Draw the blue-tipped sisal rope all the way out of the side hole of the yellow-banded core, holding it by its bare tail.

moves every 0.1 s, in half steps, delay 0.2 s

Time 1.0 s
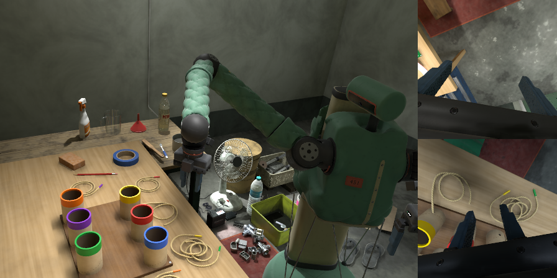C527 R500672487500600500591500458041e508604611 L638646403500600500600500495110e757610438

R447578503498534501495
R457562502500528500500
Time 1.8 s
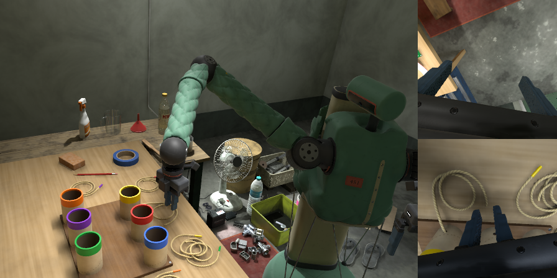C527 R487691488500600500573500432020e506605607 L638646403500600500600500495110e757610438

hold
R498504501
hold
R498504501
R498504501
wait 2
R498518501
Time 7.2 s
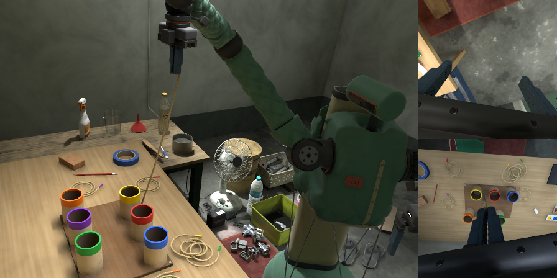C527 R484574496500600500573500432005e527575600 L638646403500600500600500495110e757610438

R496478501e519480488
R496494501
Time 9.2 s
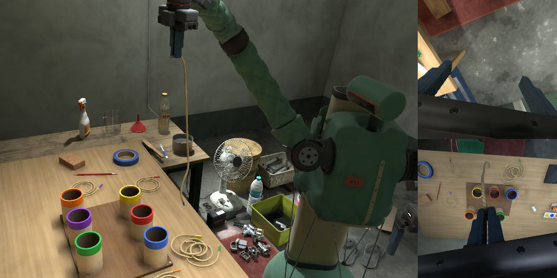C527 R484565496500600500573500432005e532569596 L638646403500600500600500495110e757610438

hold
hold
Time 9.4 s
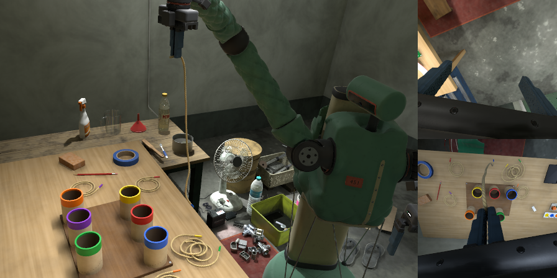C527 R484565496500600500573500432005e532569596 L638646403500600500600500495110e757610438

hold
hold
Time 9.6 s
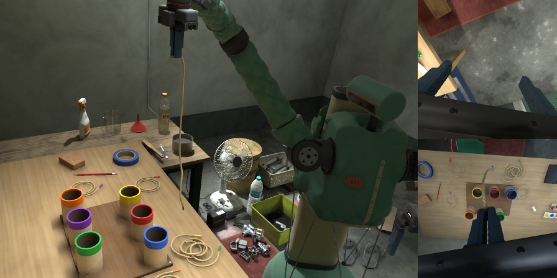C527 R484565496500600500573500432005e532569596 L638646403500600500600500495110e757610438

hold
hold
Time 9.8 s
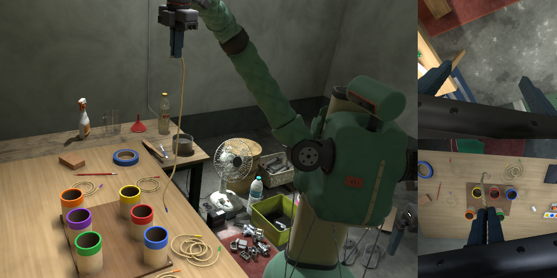C527 R484565496500600500573500432005e532569596 L638646403500600500600500495110e757610438

hold
hold
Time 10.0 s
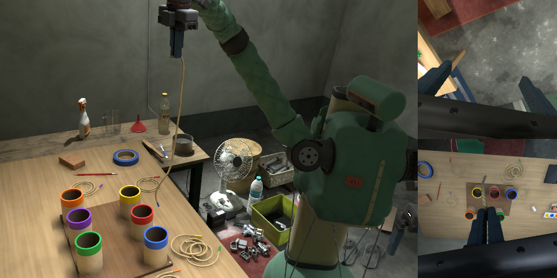C527 R484565496500600500573500432005e532569596 L638646403500600500600500495110e757610438

hold
hold
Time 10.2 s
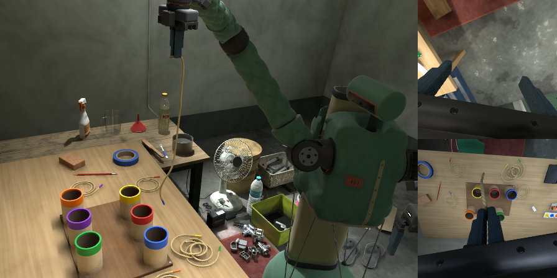C527 R484565496500600500573500432005e532569596 L638646403500600500600500495110e757610438

hold
hold
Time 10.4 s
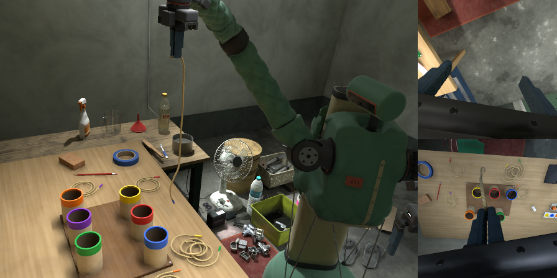C527 R484565496500600500573500432005e532569596 L638646403500600500600500495110e757610438

hold
hold
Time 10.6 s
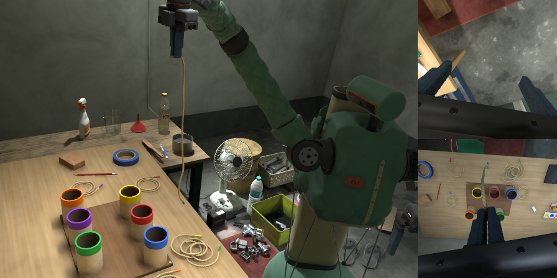C527 R484565496500600500573500432005e532569596 L638646403500600500600500495110e757610438

hold
hold
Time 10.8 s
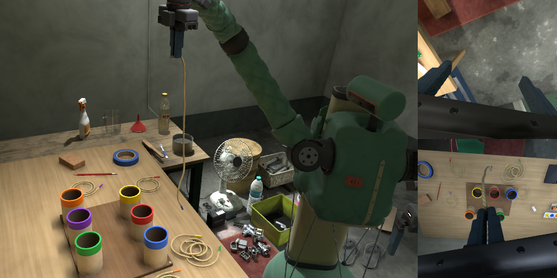C527 R484565496500600500573500432005e532569596 L638646403500600500600500495110e757610438

hold
hold
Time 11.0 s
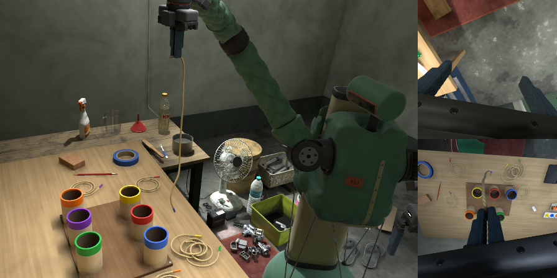C527 R484565496500600500573500432005e532569596 L638646403500600500600500495110e757610438

hold
hold
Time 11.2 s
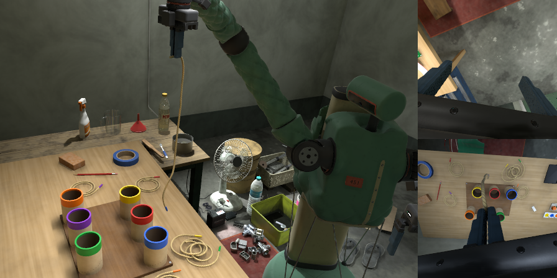C527 R484565496500600500573500432005e532569596 L638646403500600500600500495110e757610438

hold
hold
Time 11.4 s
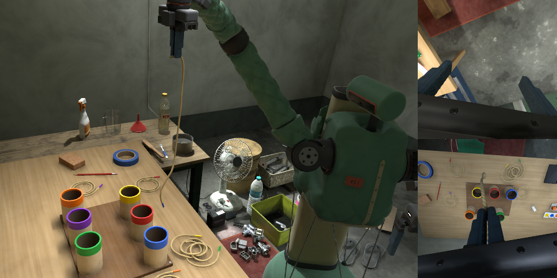C527 R484565496500600500573500432005e532569596 L638646403500600500600500495110e757610438

hold
hold
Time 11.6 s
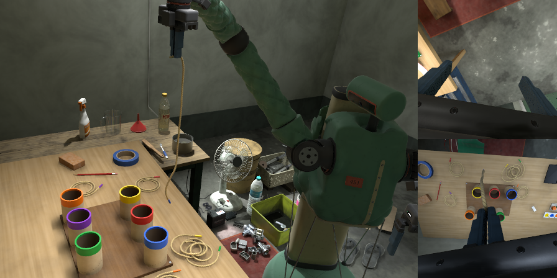C527 R484565496500600500573500432005e532569596 L638646403500600500600500495110e757610438

R496506501
R496518501
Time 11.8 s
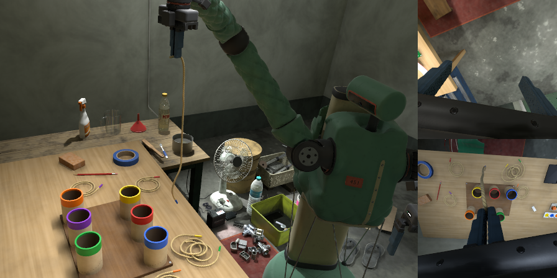C527 R484565496500600500573500432005e532569596 L638646403500600500600500495110e757610438

R493538504
R486568508
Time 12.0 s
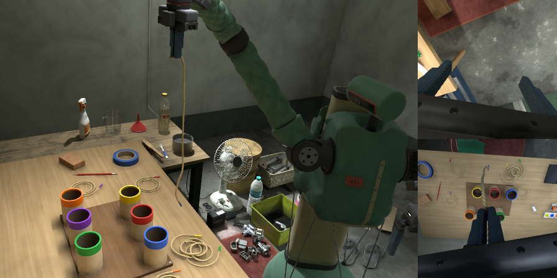C527 R484565496500600500573500432005e531570596 L638646403500600500600500495110e757610438

R479592514e475538543
R468606518e469546544
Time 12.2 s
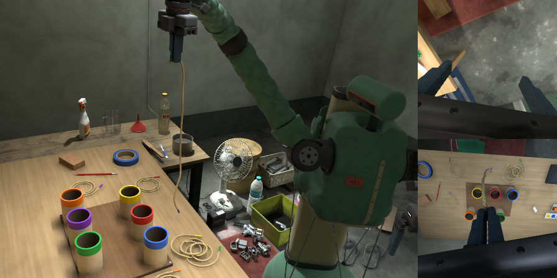C527 R483569497500600500573500432005e530571597 L638646403500600500600500495110e757610438

R460606520e468550542
R453608518e465554537
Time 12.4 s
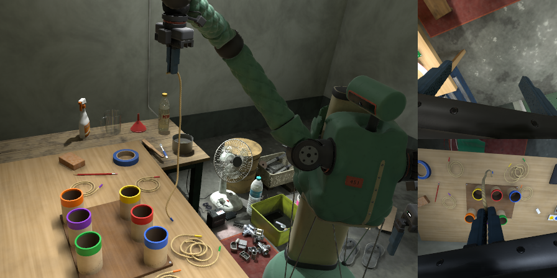C527 R481580498500600500573500432005e527575602 L638646403500600500600500495110e757610438

R454606515e468550532
R468610505e470548527
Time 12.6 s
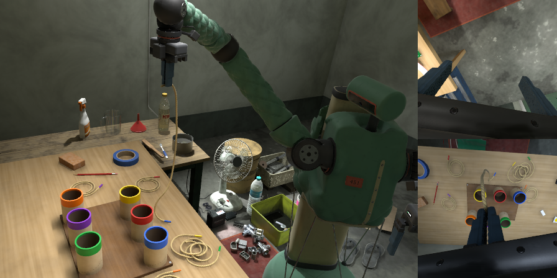C527 R477590500500600500573500432005e524580606 L638646403500600500600500495110e757610438

R486610496e473544522
R503614482e476540517
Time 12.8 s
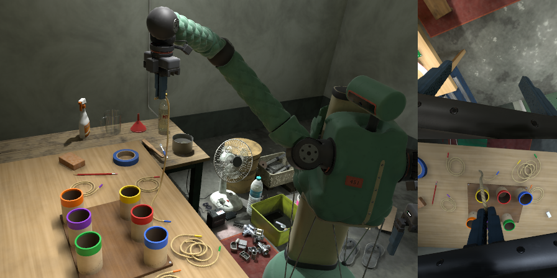C527 R472601502500600500573500432005e521586610 L638646403500600500600500495110e757610438

R516612475e480532510
R521614473e481530506
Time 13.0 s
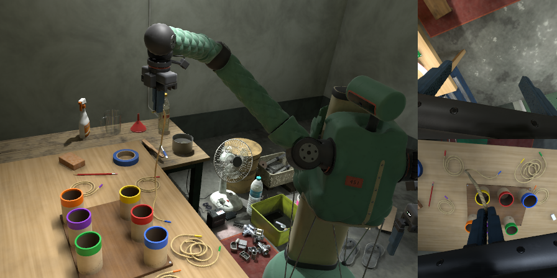C527 R472612501500600500573500432005e518591612 L638646403500600500600500495110e757610438

R522610475e481530506
R519612480e481530506
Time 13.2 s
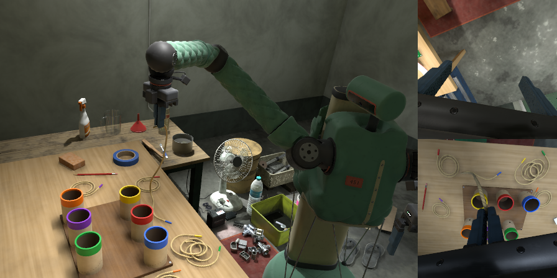C527 R474624498500600500573500432005e516594613 L638646403500600500600500495110e757610438

R516614485e483528505
R514618492e483530507
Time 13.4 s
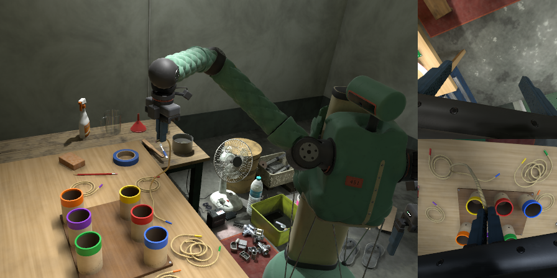C527 R476635496500600500573500432005e514597614 L638646403500600500600500495110e757610438

R512616497e486528508
R507614502e488526510
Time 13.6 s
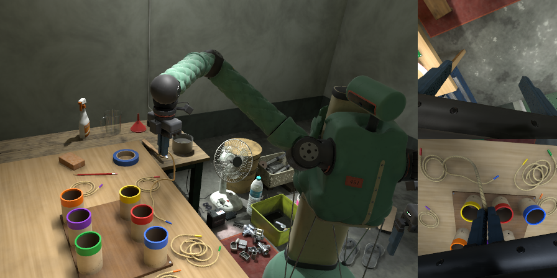C527 R478647494500600500573500432005e512600614 L638646403500600500600500495110e757610438

R504618507e488526510
R501614512e490524509
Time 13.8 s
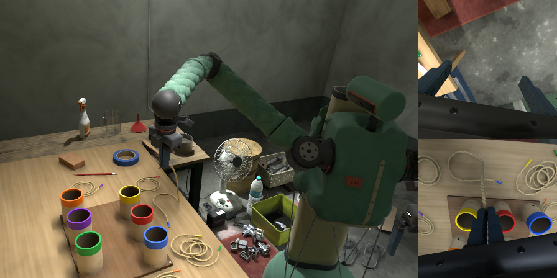C527 R479658494500600500573500432005e510603615 L638646403500600500600500495110e757610438

R501614512e490520507
R501616512
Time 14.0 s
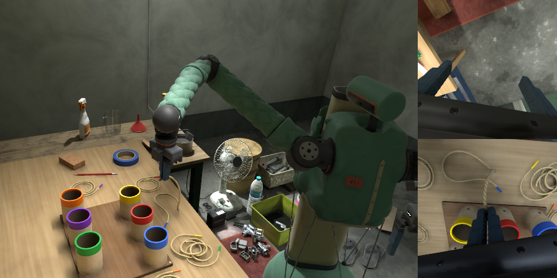C527 R480670495500600500573500432005e509606616 L638646403500600500600500495110e757610438

R501616512
R501614512
